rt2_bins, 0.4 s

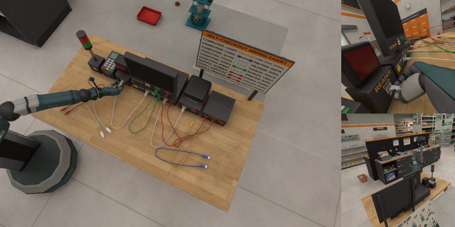R 593 713 893, -3 87 -49, 100 3 -2, 4, tips 16 34 124, 16 60 125, 7 45 63. Base. Camera 1163 276 2088, -15 31 -94, 90 44 0

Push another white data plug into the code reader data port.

0 126 133 128 128 128 130 255 129 133 126 129 123 126 128 128 128 128 128 128
